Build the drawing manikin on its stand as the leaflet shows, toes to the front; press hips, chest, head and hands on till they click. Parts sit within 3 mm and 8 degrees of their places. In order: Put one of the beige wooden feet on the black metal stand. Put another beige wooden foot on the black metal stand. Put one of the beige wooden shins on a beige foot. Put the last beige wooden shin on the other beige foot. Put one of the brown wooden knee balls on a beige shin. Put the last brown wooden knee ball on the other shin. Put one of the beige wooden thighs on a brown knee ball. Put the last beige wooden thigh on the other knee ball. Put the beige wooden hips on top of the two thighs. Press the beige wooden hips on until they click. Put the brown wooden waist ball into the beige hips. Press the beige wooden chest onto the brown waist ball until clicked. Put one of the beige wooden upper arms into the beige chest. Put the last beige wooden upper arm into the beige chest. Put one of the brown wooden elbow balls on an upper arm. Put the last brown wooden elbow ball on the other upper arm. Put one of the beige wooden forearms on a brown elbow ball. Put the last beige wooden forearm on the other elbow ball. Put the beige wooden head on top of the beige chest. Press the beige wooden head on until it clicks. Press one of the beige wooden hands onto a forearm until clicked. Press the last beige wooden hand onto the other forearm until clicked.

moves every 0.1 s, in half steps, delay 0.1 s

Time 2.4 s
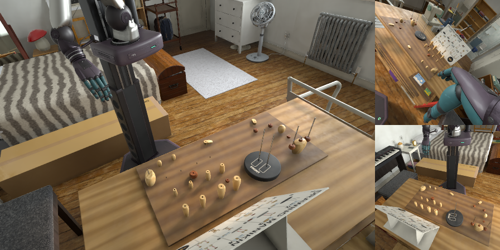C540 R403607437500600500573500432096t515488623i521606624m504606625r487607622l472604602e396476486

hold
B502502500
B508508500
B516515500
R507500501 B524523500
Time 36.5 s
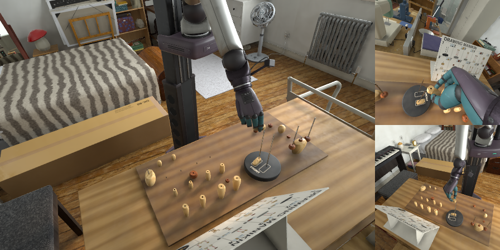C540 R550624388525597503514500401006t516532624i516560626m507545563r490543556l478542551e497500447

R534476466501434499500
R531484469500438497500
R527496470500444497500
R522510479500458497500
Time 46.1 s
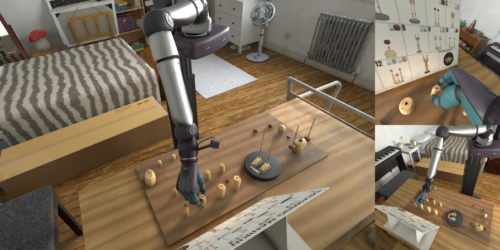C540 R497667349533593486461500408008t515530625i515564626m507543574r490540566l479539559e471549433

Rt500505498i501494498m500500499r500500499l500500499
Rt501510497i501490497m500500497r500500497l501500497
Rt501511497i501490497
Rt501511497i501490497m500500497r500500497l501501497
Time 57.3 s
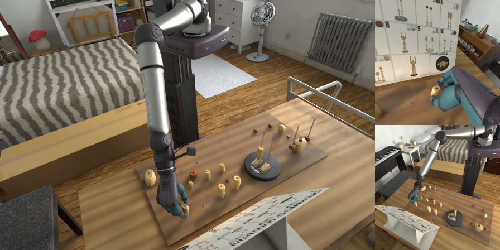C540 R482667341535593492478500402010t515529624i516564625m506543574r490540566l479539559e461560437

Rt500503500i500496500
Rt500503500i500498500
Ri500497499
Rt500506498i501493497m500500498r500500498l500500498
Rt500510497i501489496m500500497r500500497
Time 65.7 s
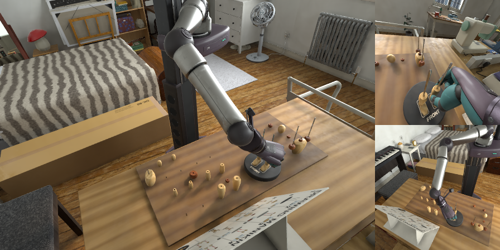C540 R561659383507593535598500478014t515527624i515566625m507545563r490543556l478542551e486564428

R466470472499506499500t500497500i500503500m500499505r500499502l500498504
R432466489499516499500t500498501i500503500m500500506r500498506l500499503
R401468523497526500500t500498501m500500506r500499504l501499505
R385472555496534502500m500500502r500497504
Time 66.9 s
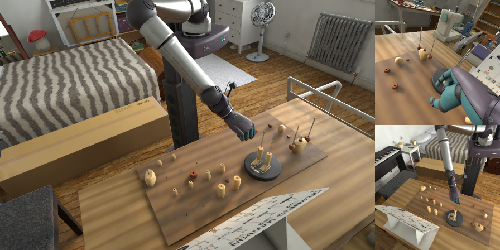C540 R548656417521595522573500432019t515523624i515570625m507544574r490540565l479539560e460541439

R564530612497530503500
R556534596497524503500
R542536570497516503500
R530534544
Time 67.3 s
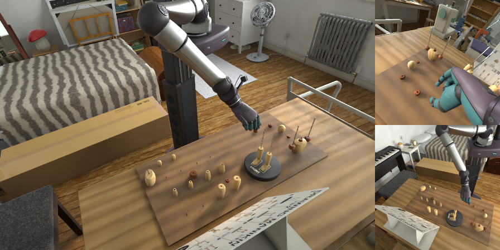C540 R558662434522596517562500421018t515523624i515570625m507543574r490540566l479539560e470547434

R518526525
R509516511
R503506506
hold
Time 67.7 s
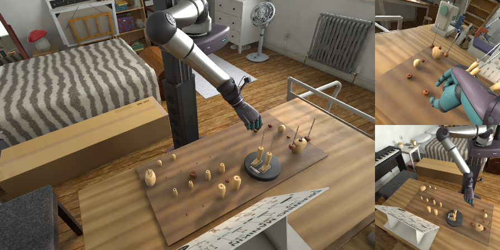C540 R560665437522596517561500421018t515523624i515570625m507543574r490540566l479539560e473551432

hold
R506510505
R510522509
R516534515
R519540517
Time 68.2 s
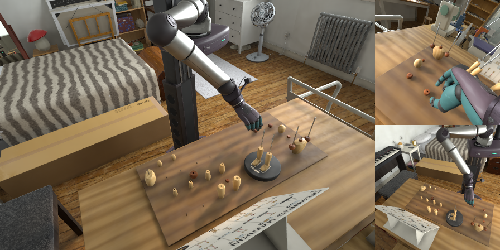C540 R561668437522596517561500421018t515523624i515570625m507543574r490540566l479539560e475554431

R516536515
R513530512
R508518510
hold
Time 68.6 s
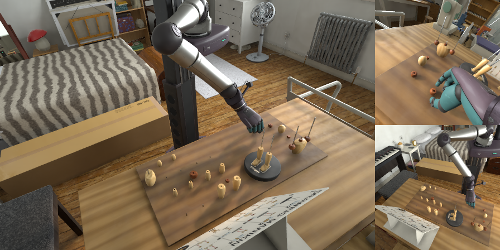C540 R564674439522596517561500421018t515523624i515570625m507543574r490540566l479539560e477561430

hold
R500500503
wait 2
Rt500505500i500496500
hold
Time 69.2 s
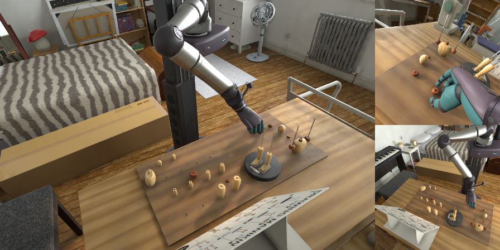C540 R564674440522596517561500421018t515523624i515570625m507543574r490540566l479539560e478561430

Rt500505500i500496500
Rt500505500i500496500
Rt500504500i500496500
Rt500504500i500496500
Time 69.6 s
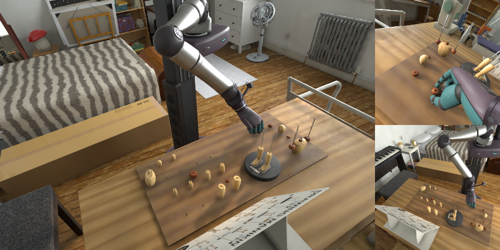C540 R564674440522596517561500421009t515530625i516565625m507543574r490540566l479539560e478561430

Rt500501500i500499500
Rt500505499i500496499r500500499l500500499
Rt501509497i501491497m500500497r500500497l500500497
Rt501511496i502489496l501500497
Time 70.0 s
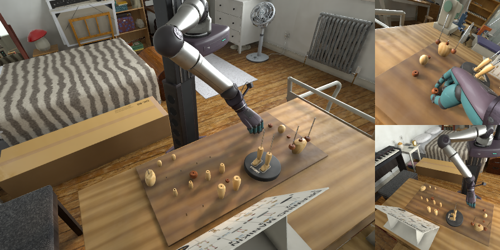C540 R564674440522596517561500421007t515531625i515564625m507543574r490540565l478539559e478561430

Ri502490497m500500497r500500497
Rt501512497i502490497m500500497r500500497l501501498
Ri501490497m500500497r500500497l501500498
Rm500500497r500500497l500500498
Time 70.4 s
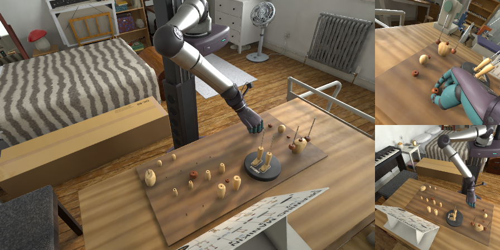C540 R564674440522596517561500421006t515532624i516563625m507543570r490540561l479540556e478561430

Rm500500497r500500497l500500498
hold
R499496501m500500497r500501498l500501498
R499478501
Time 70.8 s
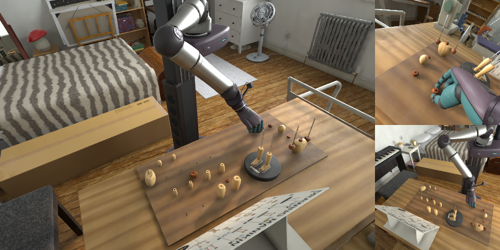C540 R564674440522596517561500421005t515532624i515563625m507543566r491540558l479540553e478561430

R499456499500502500500e494462500
R496430483500510500500m500501498r499501499l500501499
R490412464500522500500
R486404441500532500500
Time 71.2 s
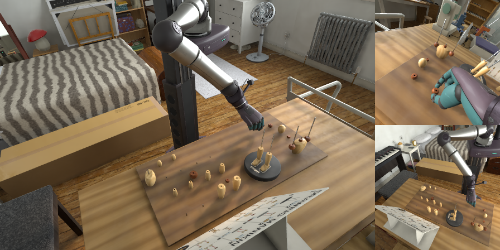C540 R564667438522596516558500419006t515532624i515563625m507544563r490541557l478541552e477552431

R481402426500540500500r500501499
R480406417500546500500e505400518
R480408412500548500500e510402522
R480410412500548500500e515404525
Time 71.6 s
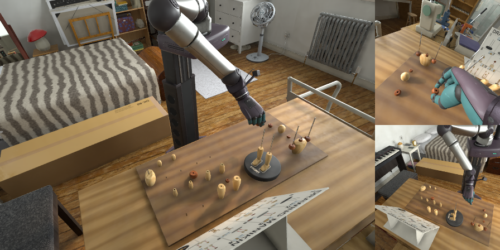C540 R561651425526596511538500407006t515532624i515563625m507544563r490542556l478541551e477535433

R482410413500548500500e524404527
R482410413500548500500e527406530
R482410413500548500500
R480412412499548501500
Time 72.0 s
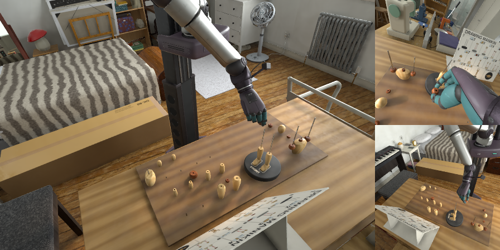C540 R558636410528596503511500401006t515532624i515563625m507544563r490542556l478541551e481519438

R482416416499546501500
R484434426500542500500
R487458440500534500500e525474512
R490490461500522500500
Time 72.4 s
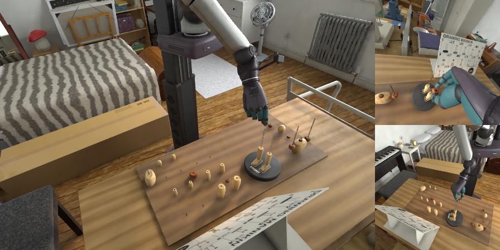C540 R556624395527596496485500401006t515532624i515563625m507544563r490542556l478541551e487508443

R495512482
R497516494
hold
R499502501
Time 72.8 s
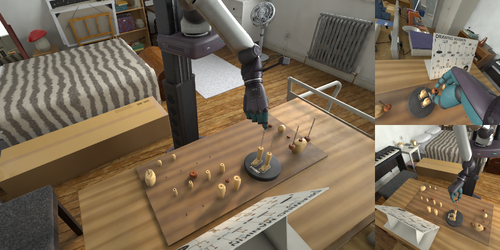C540 R555625391527596495478501402006t515532624i515563625m507544563r490542556l478541551e488510441

hold
hold
R499500501497500500500
R499504501t500511496r500501500
R500506503
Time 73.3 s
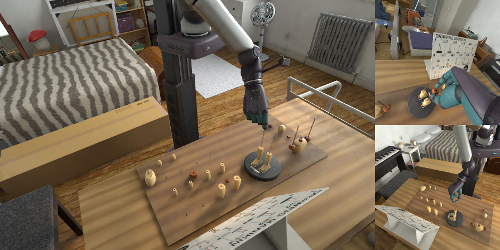C540 R555625391527596494478500402006t515532624i515563625m507544563r490542556l478541551e488511441

R500510503499500499500
R500510503
R499508501
R499508501
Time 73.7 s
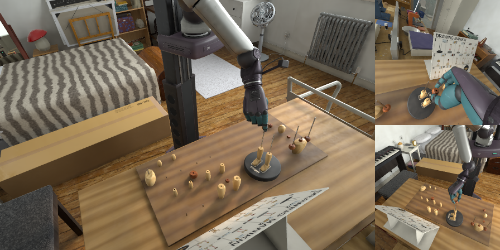C540 R555627391527596493478499402006t515532624i515563625m507544563r490543556l478541551e488513440

R499506501
R500506503
hold
hold
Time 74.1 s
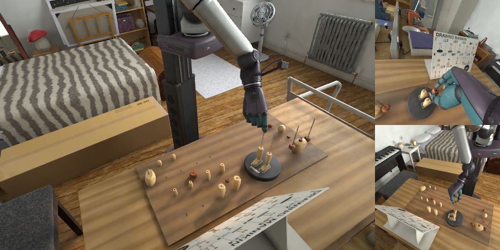C540 R555628391527596493478499402006t515532624i515563625m507544563r490543556l478541551e488514439

hold
hold
R499514501
R499532501
R499556501
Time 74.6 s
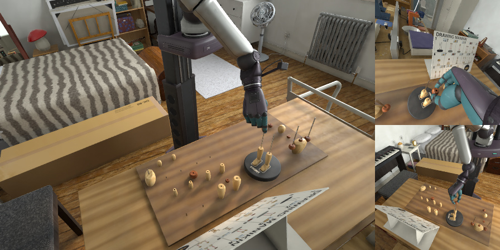C540 R555629391527596493478499402006t515532624i515563625m507544563r490543556l478541551e488515438

R499572501e500568467
R499582501e498578466
R499582501e498580469
R499570501
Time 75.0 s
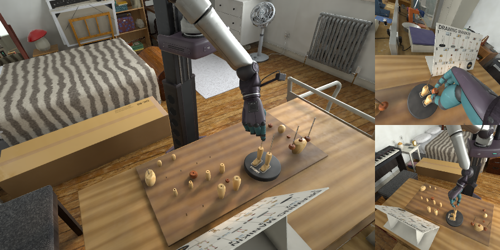C540 R555641391527596493478499402006t515532624i515563625m507544563r490543556l478541551e488527433

R497556503
R497534503
hold
hold
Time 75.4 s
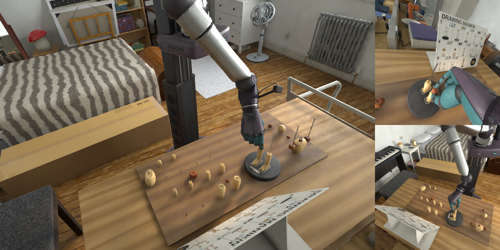C540 R555650391527596493478499402006t515532624i515562625m507544563r490543556l478541551e489534431

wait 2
R499500501t500506499i501495499
Rt500501500i500499500
Rt500498500i500502500
R496500502t500496500i500504500
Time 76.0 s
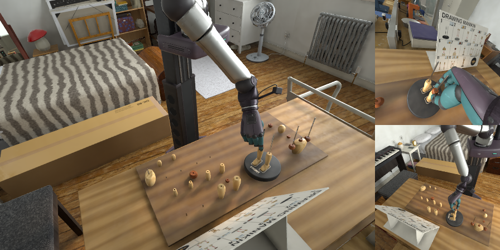C540 R555651391527596493478499402008t515530624i515564625m507544563r490543556l478541551e489534431

R478496507t500493500i500507500m500500502r500499502l500499501
R458490513501500501500t500493500m500499506r500498504l500499504
R450488528503498508500t500496500m499498507r500499503l500499503
R461492540505496518500m499499507r500499506l501499505
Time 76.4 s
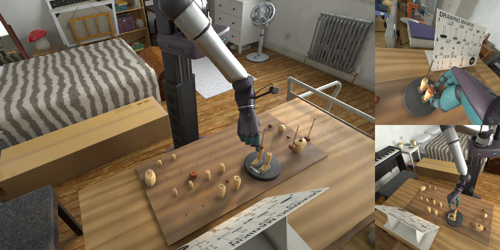C540 R550650393526596494478499402018t515523624i515570625m507543568r490541560l478540554e486532432

R485498549507494528500m499500505r500499505e547468502
R510504552509492538500m500501503r500499505l501499504e581472497
R525506553509490543500m500501502r500500502l500500502e603480496
R534508555508490548500r500500501e616490497
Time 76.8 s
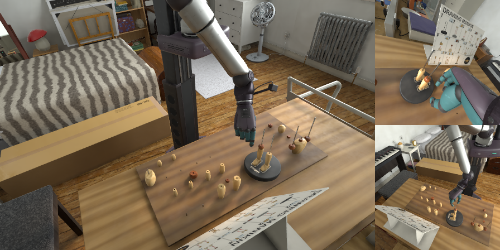C540 R548650401508600499482500402019t515523624i516571625m506543573r490540565l479539559e496527432

R543510560507488546500m500500501r500500501
R549512568507488546500
R558518585505484539500
R564520599504482531500e611532509
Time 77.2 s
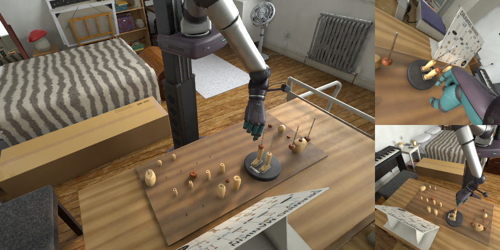C540 R555652412482598501490500401019t515523624i516571625m506543574r490540566l479539559e516528433

R566524609502480510500e582534507
R562522607499480489500e555532504
R551520595499482472500e520528496
R541516580500484462500
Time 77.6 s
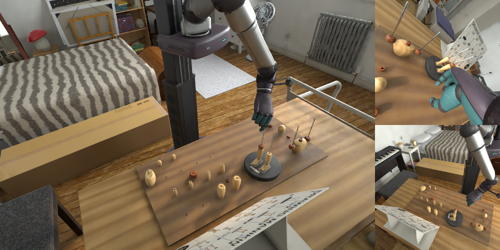C540 R566656429482598499501499400019t515523624i516571625m506543574r490540566l479539559e527533434

R532516566502486456500
R527514557503488452500
R522514550503490452500
R522516547505492453500
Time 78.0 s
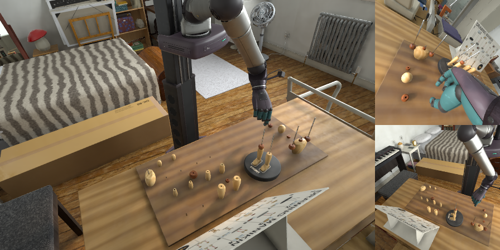C540 R572659439508600500508499400019t515523624i516571625m506543574r490540566l479539559e523538431

R523520540505492462500
R526524534504494471500
R524528524502496483500
R519528515e504542496
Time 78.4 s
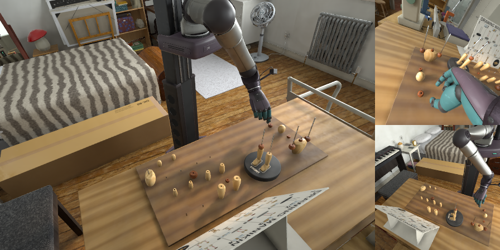C540 R577663445526597503512500401019t515523624i516571625m506543574r490540566l479539559e519547429

R512520508
hold
hold
hold
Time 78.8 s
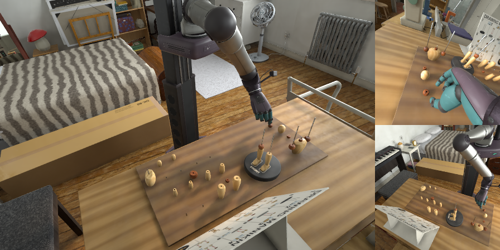C540 R578666446527596503512500401019t515523624i516571625m506543574r490540566l479539559e520551428

hold
hold
hold
R499500499
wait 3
R504508501
R513520504
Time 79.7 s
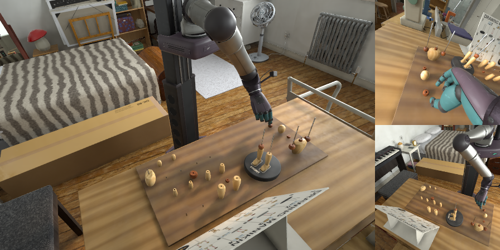C540 R578666446527596503512500401019t515523624i516571625m506543574r490540566l479539559e520551428

R519534506
R522540506
R520536505
R516528503
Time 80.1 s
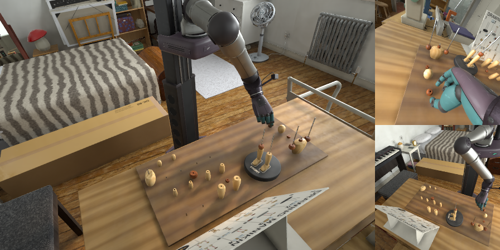C540 R582671446527596503512500401019t515523624i516571625m506543574r490540566l479539559e524557429

R510518501
hold
R501502501
hold
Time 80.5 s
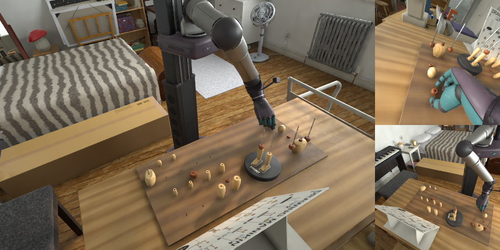C540 R583674447527596503512500401019t515523624i516571625m506543574r490540566l479539559e525559430

hold
Rt500505500i499496500
hold
Ri500496500
Rt500504500i500495500
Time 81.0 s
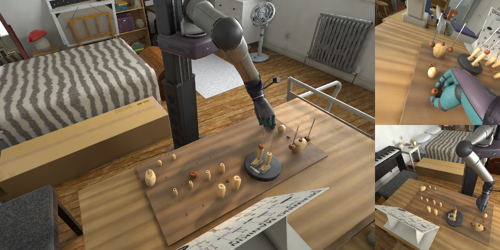C540 R584674447527596503512500401013t515528624i515568625m506543574r490540566l479539559e525559430

Rt500504500
Rt500504500i500495500
Rt500504500i501495500
Rt500501499i500498499
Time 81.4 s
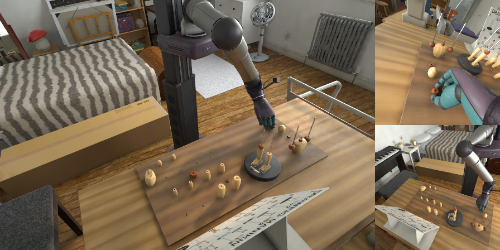C540 R584674447527596503512500401007t515531625i515563626m506543574r490540566l479539559e525559430

Rt501506498i501494498m500500499r500500499l500500499
Rt501510497i501490497m500500497r500500497l500500497
Rt501511497l501500497
Rt501511497i502490497m500500497r500500497
Rm500500497r500500497l501501498
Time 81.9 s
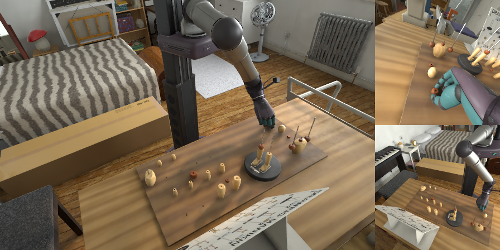C540 R584674447527596503512500401006t515532624i515562625m506543571r490540563l479539556e525559430

Rt501511497m500500497r500500497l500500498
Ri501490497m500500497r500500497l500500498
Rm500500497r500500497l500500498
R499496501
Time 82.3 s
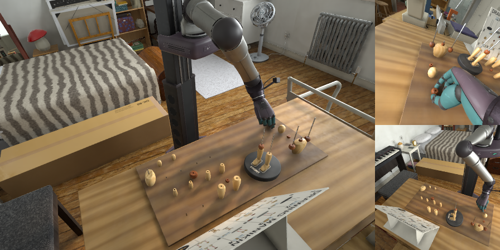C540 R584674447527596503512500401006t515531624i516562625m506544567r490540560l479540554e525559430

R499478501m500500497r500501498l500501498
R497458500500498500500
R495442490499494510500e496438502
R493436481497490521500m500501498r499501499l500501499e503418506
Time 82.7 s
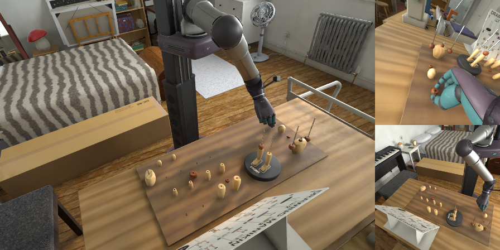C540 R583670447527596503513500401006t515531624i515562625m506544564r491541558l479541552e525554429

R494438468494484530500e515404513
R492444461493480537500
R489450452492476539500r500501499
R486452450491474540500
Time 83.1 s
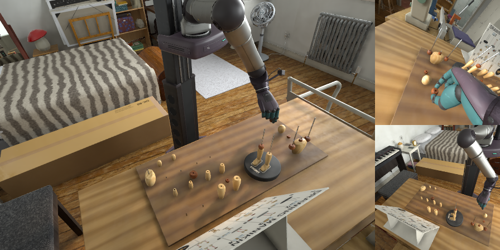C540 R581660440507600501524500403007t515531624i515562625m507545563r490542557l478542551e528538432

R485452446489472539500
R482450443488470537500
R478448435487468532500
R475444429487464529500e487432526
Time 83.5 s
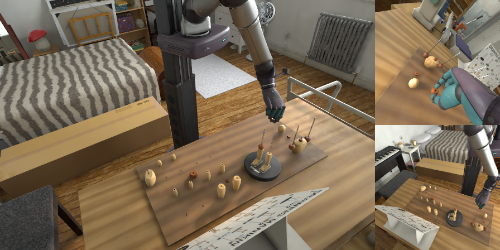C540 R578653431488599495538500407007t515531624i515562625m507545563r490542556l478542551e531524438

R471438419488460522500
R466434412491458513500
R462430408499456501500
R459432409507456493500
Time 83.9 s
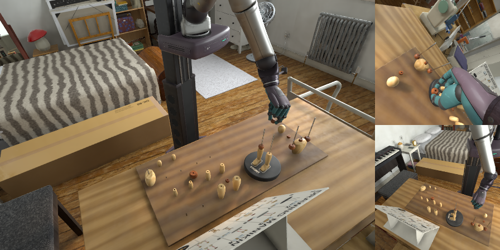C540 R574643417479597485558500419007t515531624i515562625m507545563r490542556l478542551e523513441

R460434413513458485500
R461440418519462479500
R465444425524466476500
R467450429527468476500
